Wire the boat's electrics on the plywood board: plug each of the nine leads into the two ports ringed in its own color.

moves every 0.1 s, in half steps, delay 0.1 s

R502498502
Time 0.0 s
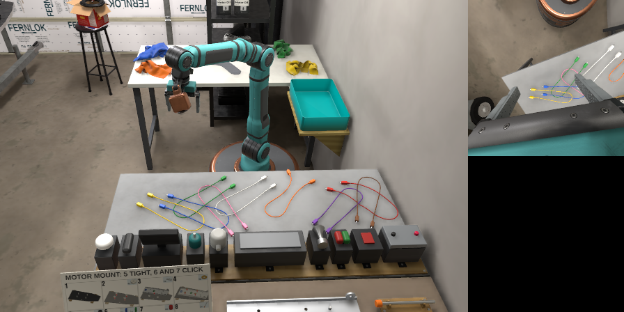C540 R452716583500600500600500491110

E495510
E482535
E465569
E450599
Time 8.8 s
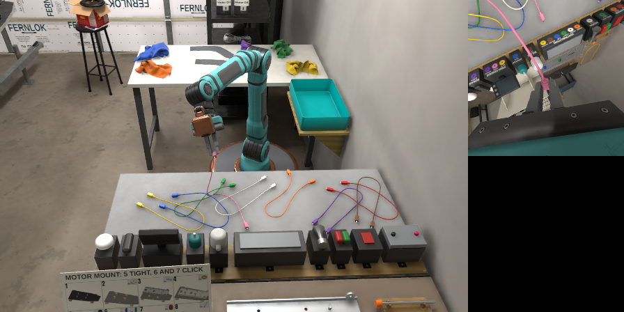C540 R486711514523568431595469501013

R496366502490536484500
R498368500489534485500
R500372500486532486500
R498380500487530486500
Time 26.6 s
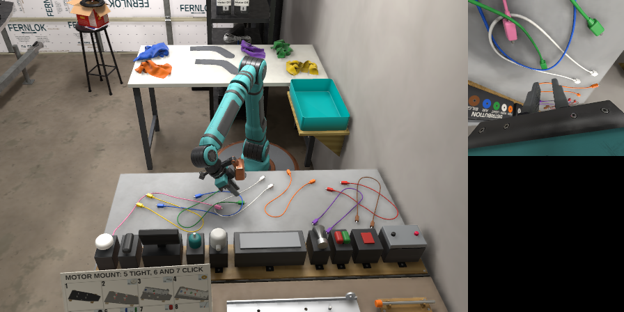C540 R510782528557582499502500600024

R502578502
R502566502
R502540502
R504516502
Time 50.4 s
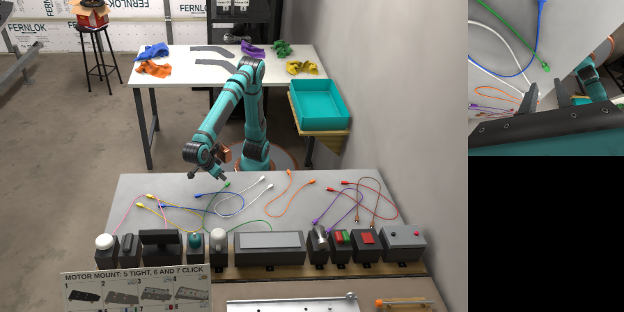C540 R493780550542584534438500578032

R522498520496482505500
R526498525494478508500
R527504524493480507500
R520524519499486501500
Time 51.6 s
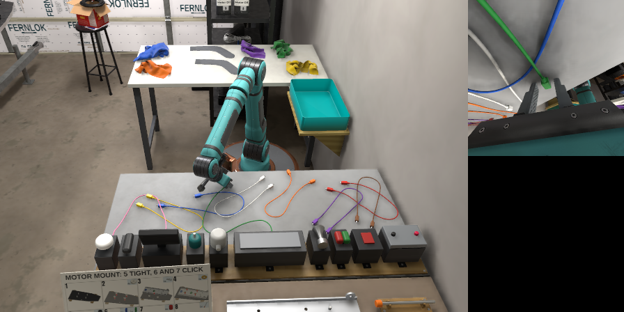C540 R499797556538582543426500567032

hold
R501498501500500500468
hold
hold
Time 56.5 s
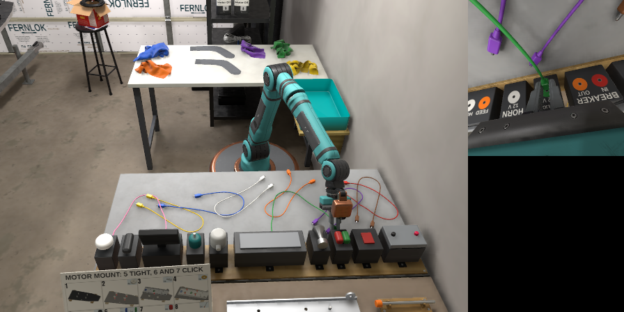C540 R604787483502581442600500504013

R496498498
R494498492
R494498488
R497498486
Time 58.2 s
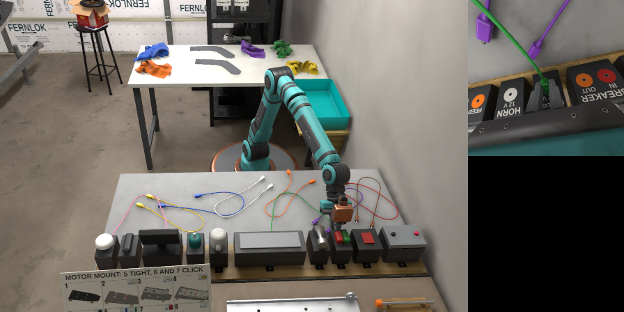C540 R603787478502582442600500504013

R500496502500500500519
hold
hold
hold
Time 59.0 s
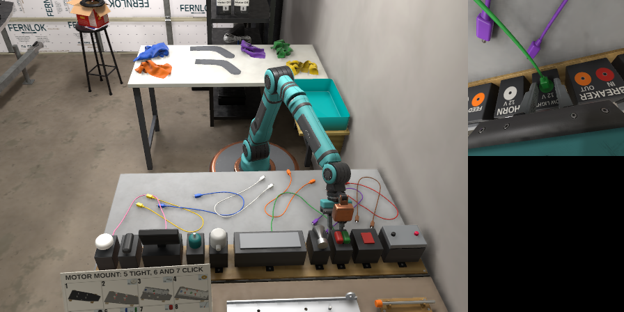C540 R603785478502582442600500504032

R525460531498508500500
R547476551500516500500
R567488573500522500500
R583496589500528500500
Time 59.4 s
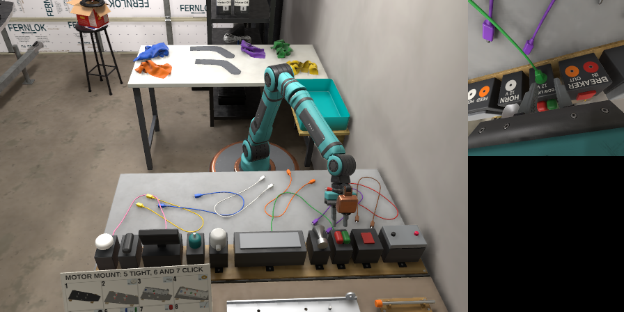C540 R608779483499581442600500499032

R589496597498530500500
R593498599498532500500
R587498594498530500500
R576500582500526500500
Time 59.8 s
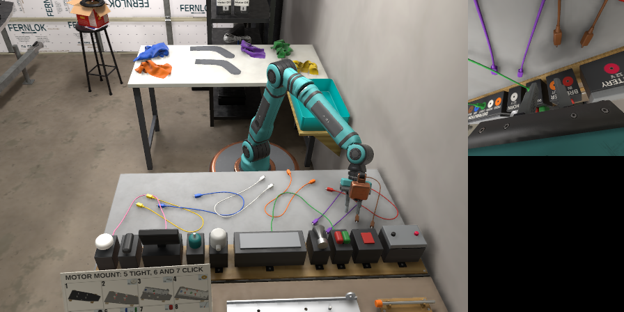C540 R626779502486580442597501477032

R558502563500518500500
R535504540502512499500
R517504520
R505500507
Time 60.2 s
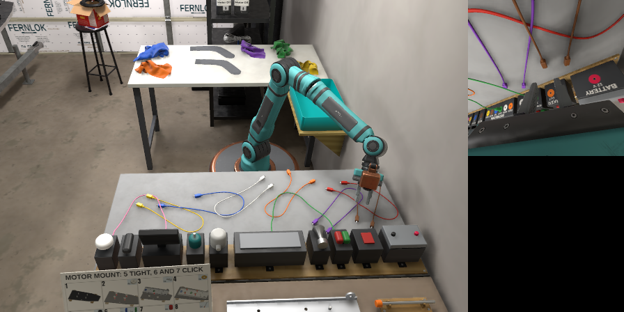C540 R636779512480580444594501467032

hold
hold
hold
R497498499
R496498495
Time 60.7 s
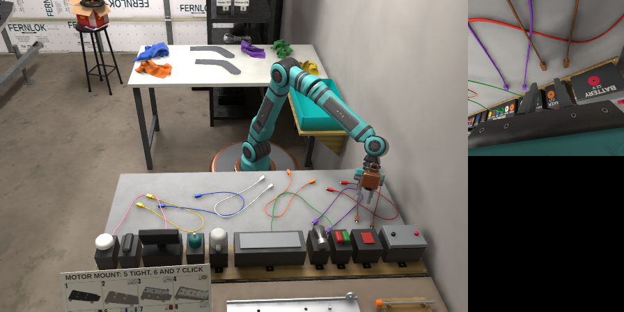C540 R637780513479581445594501466032

R491498486503496497500
R485496478505492496500
R484498472508492497500
R484502472508492497500
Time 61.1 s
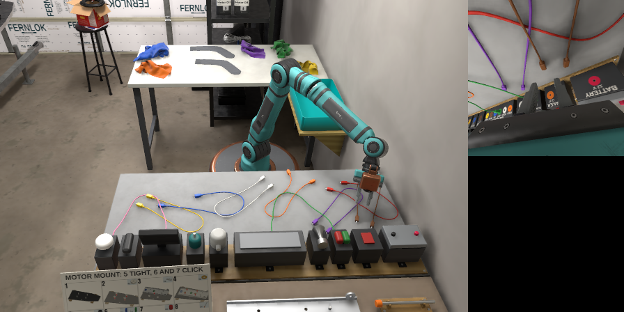C540 R635780510482582446595500469032

R489522480
R491544490502496499500
R495568497
R498580501
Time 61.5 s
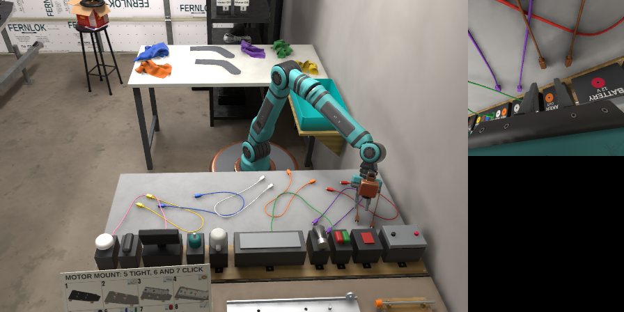C540 R634786506484584448596500472032

R498564501
R499540502
R497514503
hold
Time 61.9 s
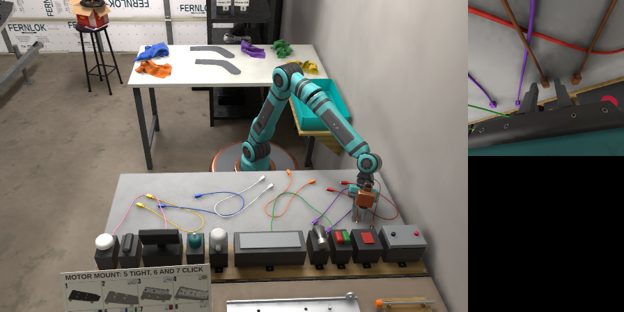C540 R633797506484584448596501472032

hold
hold
R501496502500500500468
hold
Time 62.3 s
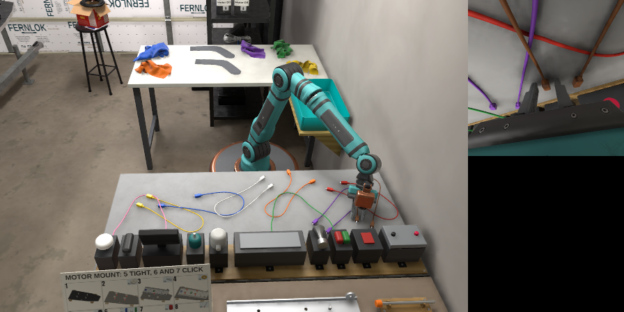C540 R633797506484584448596500472029

hold
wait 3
R497488503
R499472502
R499440502500498500500
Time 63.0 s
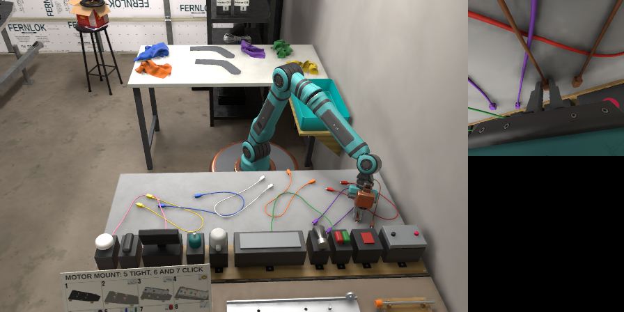C540 R634797506484584448596501472013

R501412504501494502500
R504392507501486504500
R508382512505476509500
R514380515505466513500
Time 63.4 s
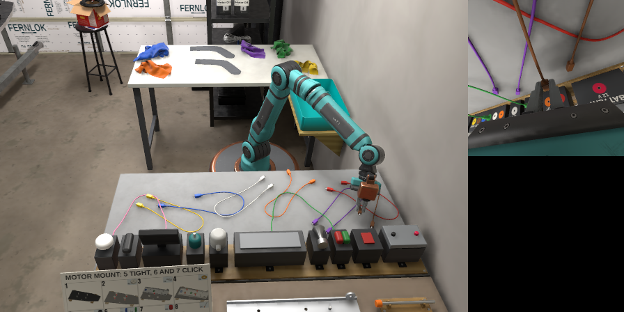C540 R634781506486584448597503478013

R516378517506458517500
R517378518503454520500
R517378519501452520500
R518378518500452520500
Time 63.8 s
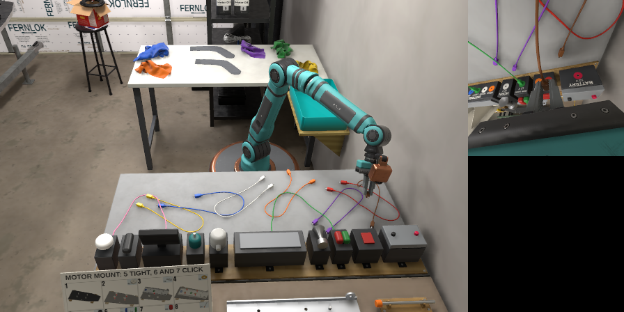C540 R638758509490584447599514505013

R518378520500452520500
R515376517497452520500
R513376514495452519500
R508378507493454519500
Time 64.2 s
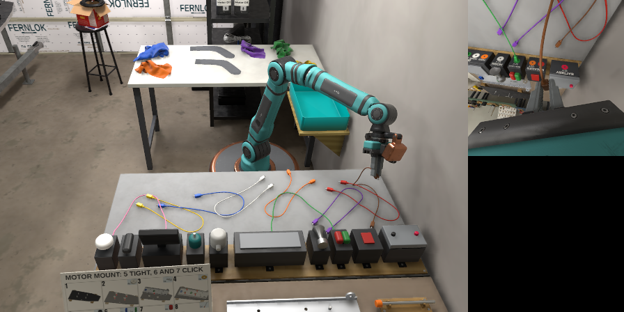C540 R641736512496583445590527535013

R505378502494454519500
R503378499491452518500
R502378501489452517500
R500376503488452516500
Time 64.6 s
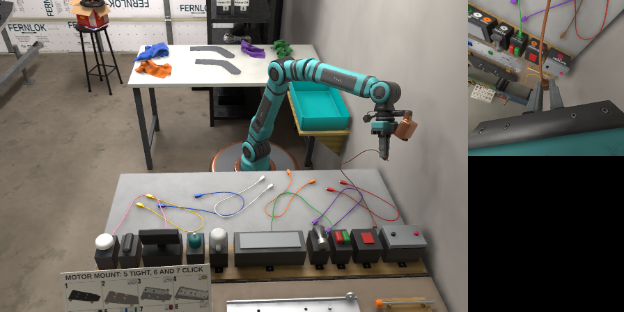C540 R642716513503581442574538556013

R501376501487454515500
R503376500486454514500
R503378500484454513500
R503386501484456511500
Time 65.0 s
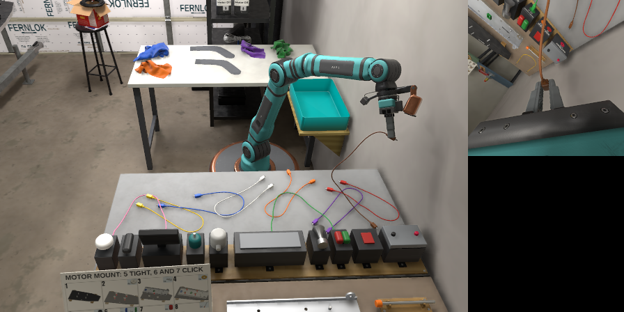C540 R643690513515576437546551573013

R503394501483458510500
R502406504486466507500
R501420502489472504500
R501434502491480503500
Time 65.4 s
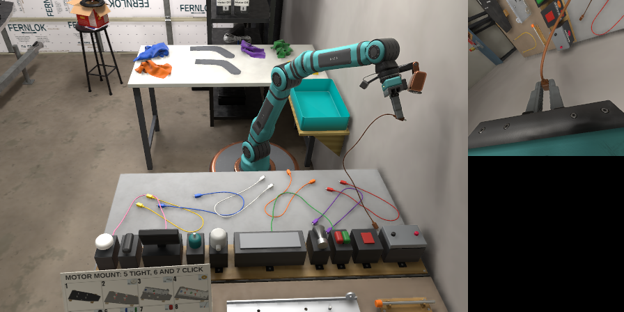C540 R644671512527572436523560576013

R501444502492484502500
R500450502494486501500
R499452504496488501500
R498460502496490501500
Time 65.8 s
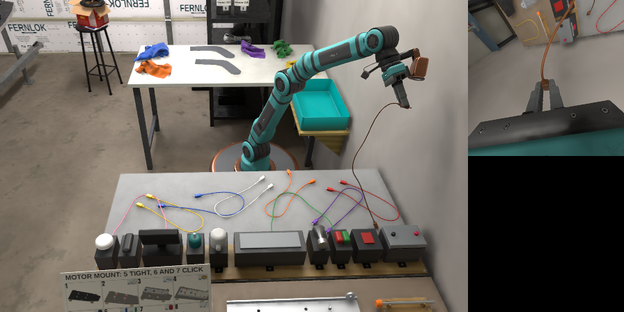C540 R645662512532569436515564576013

R501466504496494501500
R498478502
hold
hold
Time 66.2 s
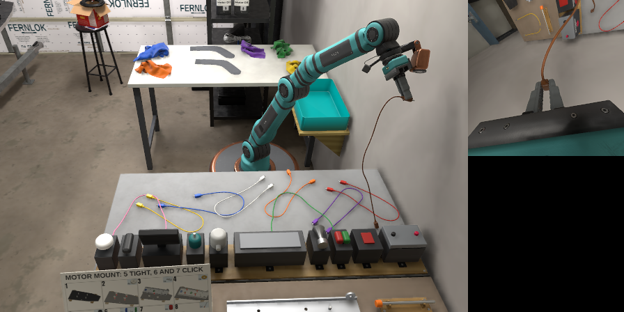C540 R645656512535568436511565575013

hold
hold
hold
R498498502500498500500
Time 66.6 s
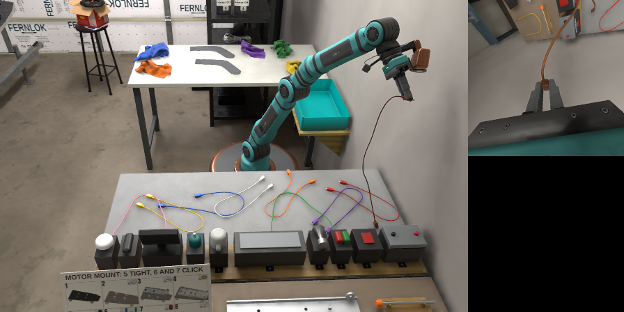C540 R645656512535568436511565575013

hold
R495498505500500500500
R487498508500502500500
R466496517502506500500
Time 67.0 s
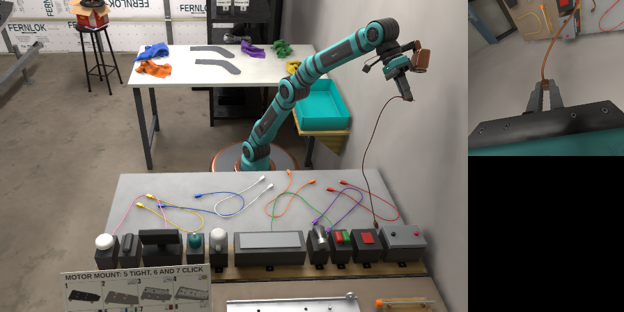C540 R645656512535568436511565575013

R439496527506510497500
R407502539510516496500
R379512550511522494500
R362524555513526493500
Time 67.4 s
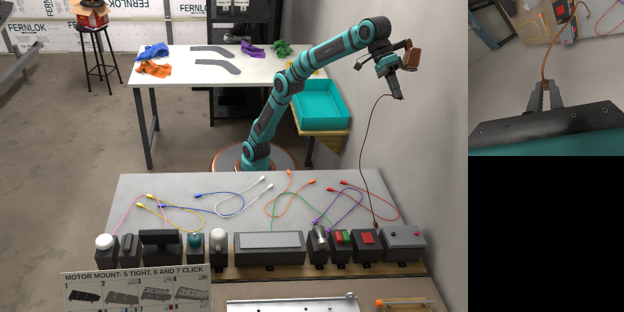C540 R633657517531570436517562577013

R356530559513526493500
R357526559512526492500
R357516558513528493500
R355506557512528493500
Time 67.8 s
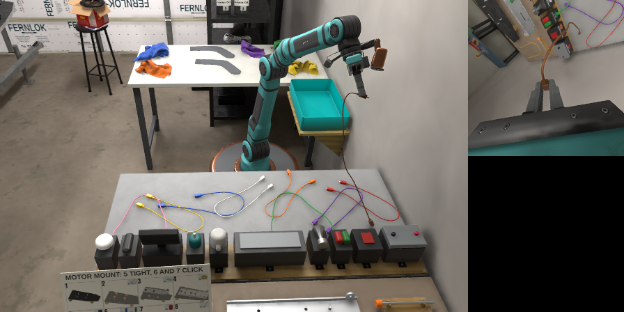C540 R609662526526573437531555577013

R354502557512528492500
R350512550511528490500
R345530540510528489500
R346560517510528489500
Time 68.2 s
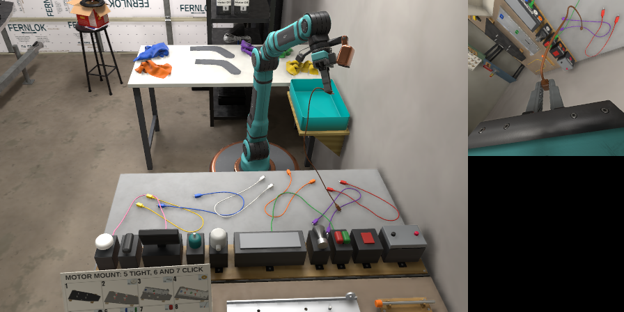C540 R582664536519577439548547574013

R356590493510528490500
R374612471510528490500
R389624456509528489500
R399626450507528487500
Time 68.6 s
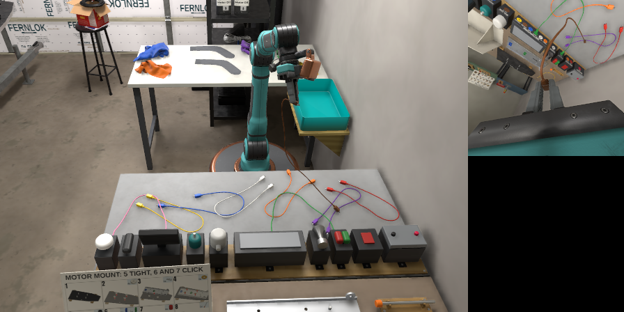C540 R556679536515579441564538567013

R406628445507528487500
R408628442506528487500
R410628440505528486500
R412628438505528486500
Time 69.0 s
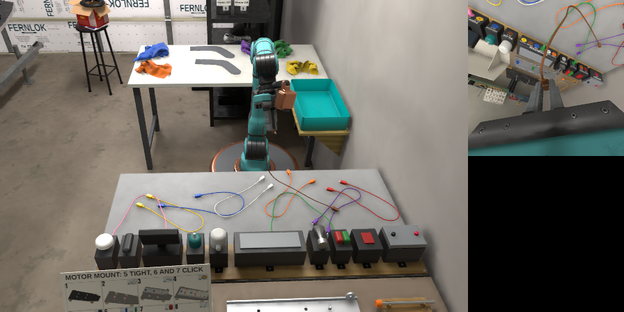C540 R535706524511581442580527554013

R413628435503528488500
R416628433502528488500
R416628432502528487500
R418626430500528485500
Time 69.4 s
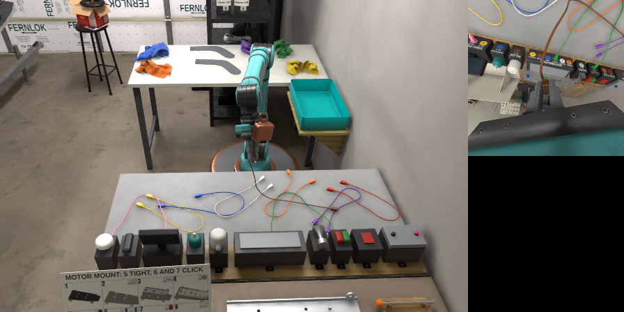C540 R521728514508582443589519541013

R419626427500528485500
R421628424499528485500
R425626422500528487500
R429626419499528487500
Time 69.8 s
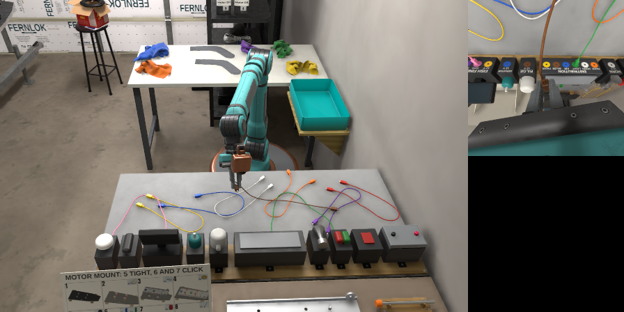C540 R503755498506581442597508522013

R435624416498526487500
R449616424498520490500
R466600438497514494500
R485572461
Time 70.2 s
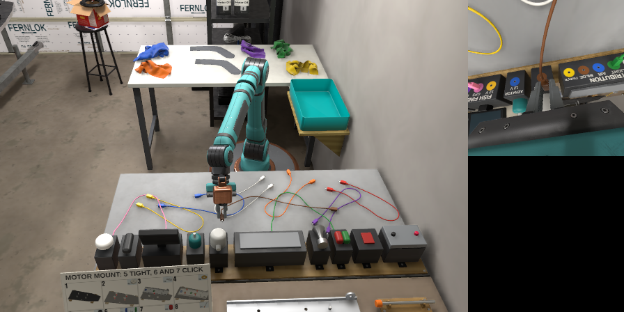C540 R492779483503581441600501506013

R495542480498504500500
R500518492
hold
hold
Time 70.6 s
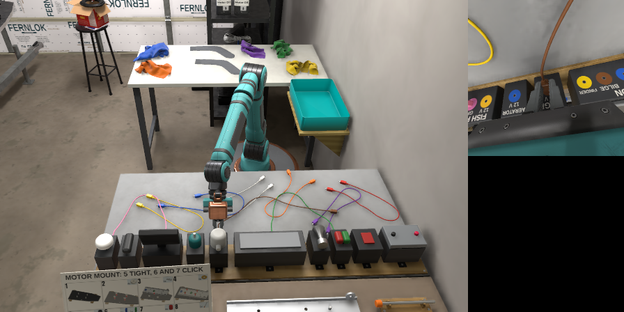C540 R490787479502580440600500504013

hold
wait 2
R504496502
hold
hold
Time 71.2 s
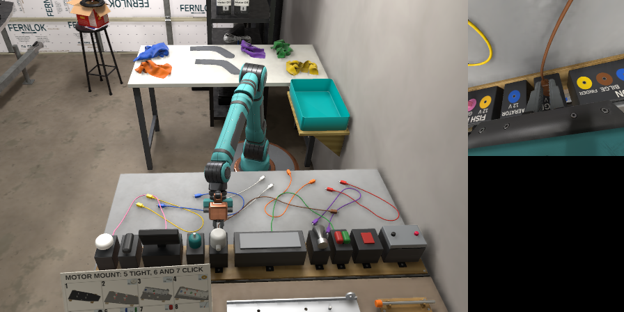C540 R491787479502580440600500504013

hold
R502500498
R500502494
R500502490
R501498486
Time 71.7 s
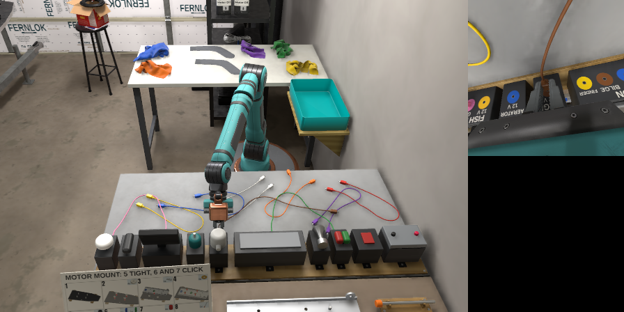C540 R491787477502580440600500504013

R503496484
R503496484
R503498482
R503496482
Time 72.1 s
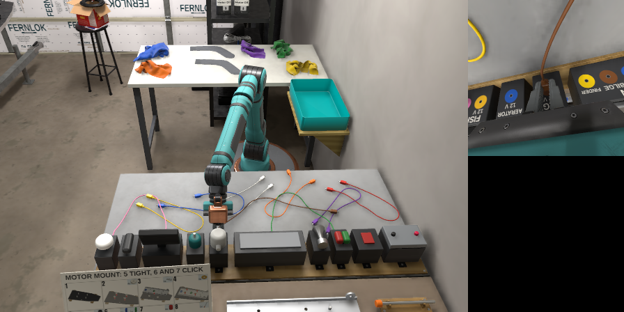C540 R490787474502580440600500503013

R503496484
hold
R502498490
R502498494
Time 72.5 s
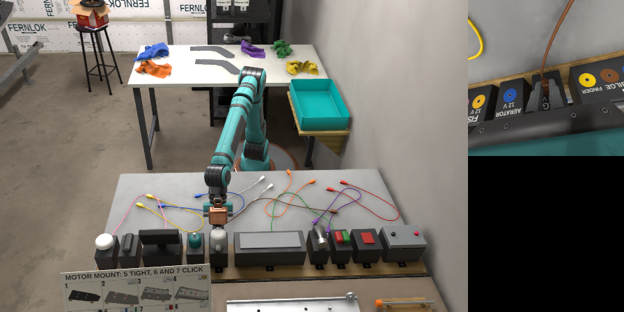C540 R490787474502581441600500504013

R502498498
R502498504
hold
hold
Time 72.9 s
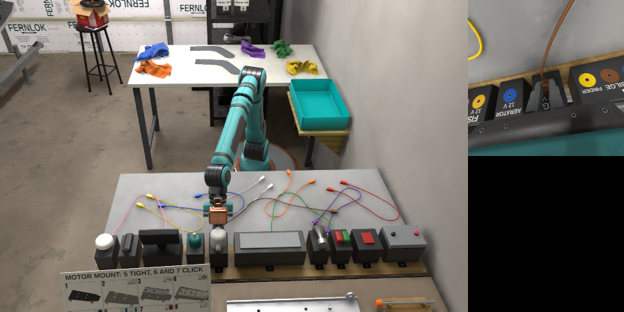C540 R490787474502580440600500504013

R504496502500500500519
hold
hold
hold
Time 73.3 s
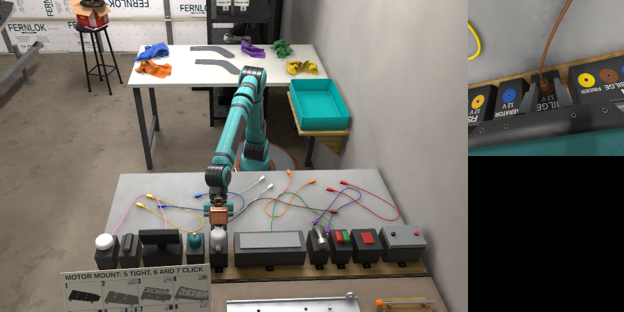C540 R491787474502580440600500503032

R500494502
R500484502
R502470504500498500500
R512448510500494500500
R527430519500488500500
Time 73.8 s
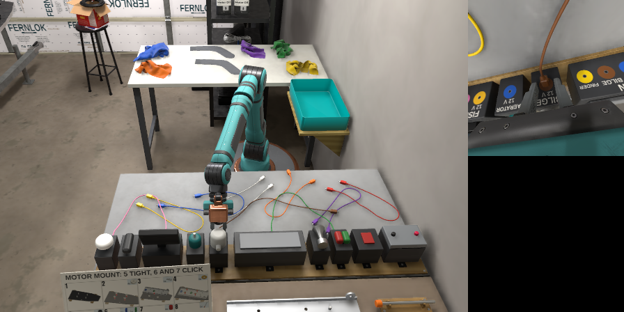C540 R491783475503580440600500505032

R556426539500474500500
R582436558502460500500
R606458577502448500500
R620478586502442500500
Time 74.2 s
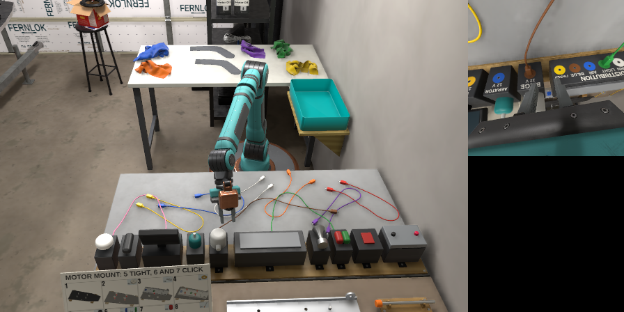C540 R505771484516581443596501527032

R630492592502438501500
R630498595502436501500
R628500596503434499500
R628500596503434499500
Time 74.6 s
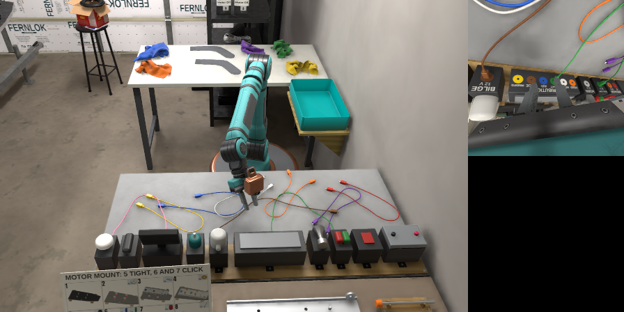C540 R528770501536581454578501563032

R627500597503436500500
R628500599503436500500
R625500599503436500500
R622500597503436501500
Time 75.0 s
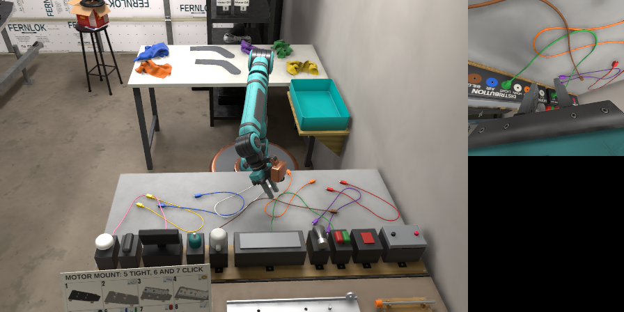C540 R552771519550582473546501589032

R606500586503444501500
R587498573503454501500
R559500549502468499500
R533500529502482500500
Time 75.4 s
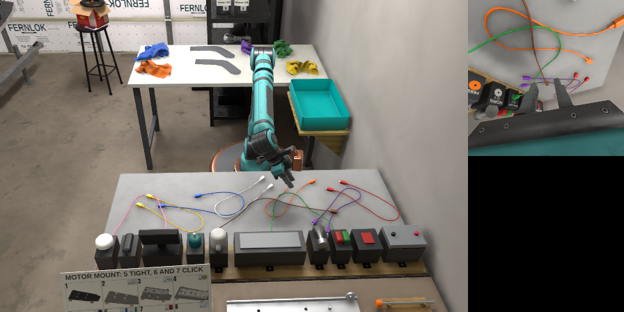C540 R569771532555583490517501598032

R512500512502492500500
R503498506
hold
hold
hold
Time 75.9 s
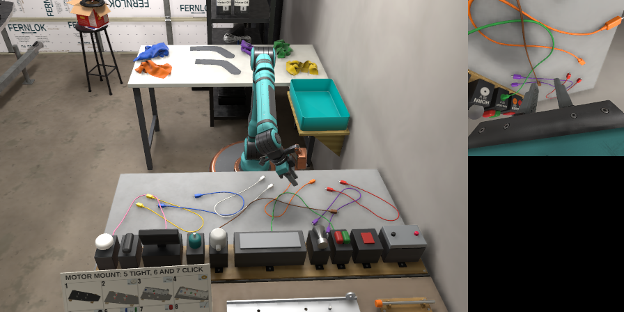C540 R570771534556583492514500599032

hold
hold
R498498502
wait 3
R504498499
R514498496
R534498485
R557498476
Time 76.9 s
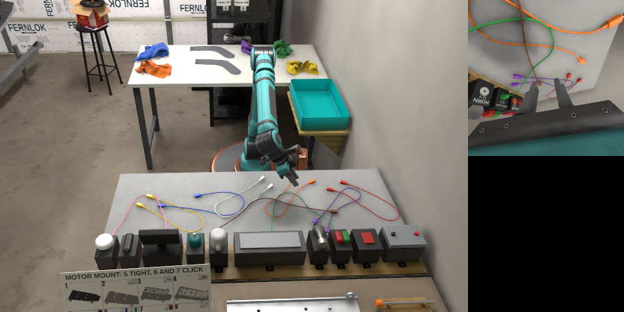C540 R572771533556583492514500599032

R584500464500502500500
R599500458
R608498452500502502500
R610498453
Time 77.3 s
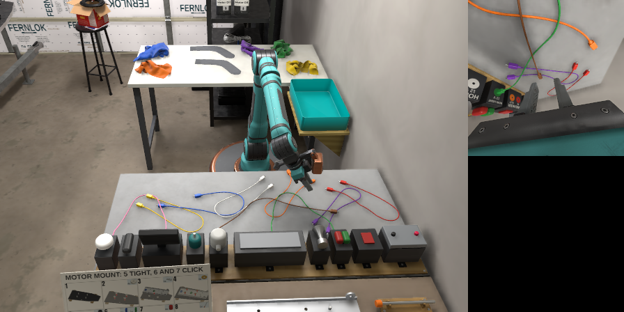C540 R590771525555583492515500599032

R606496454498502500500
R599498457
R576508468498502500500
R553528477500502500500
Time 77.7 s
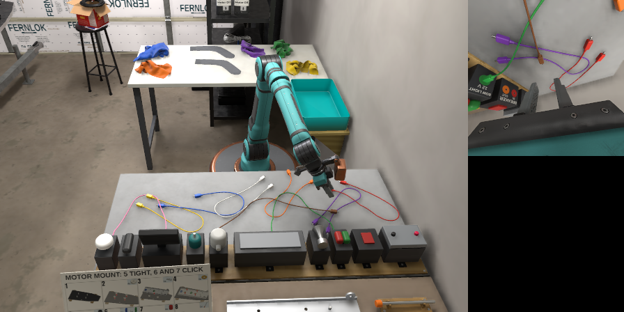C540 R609772517554584491516500599032

R529558489
R512586496
R500600500
R496594503
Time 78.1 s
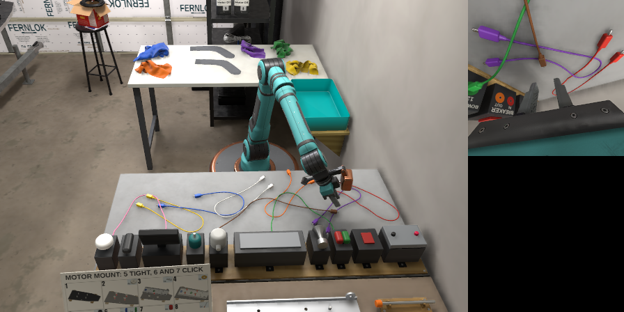C540 R613786515554584491516500599032

R496568503
R498540502
R498514502
hold
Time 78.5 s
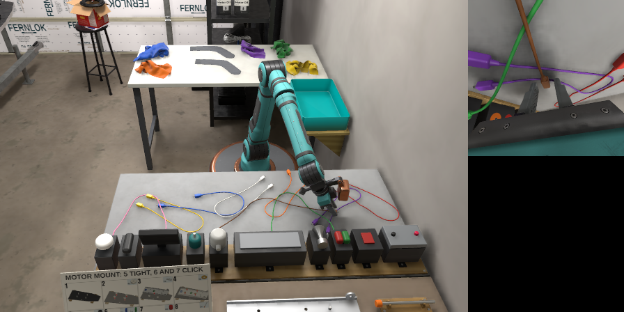C540 R612796515554584491516500599032

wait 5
R498496502
hold
hold
R494496501
R490496502500500500468
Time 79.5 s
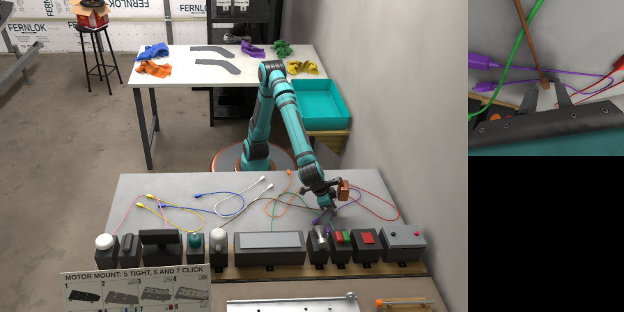C540 R612796515554584491516500599032

hold
hold
hold
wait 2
R498488502
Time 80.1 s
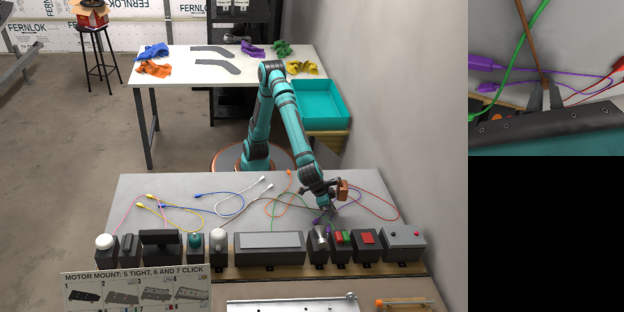C540 R611796515554584491516500599013

R496474503
R492446501500502500500
R481424497500508500500
R457418485500520500500
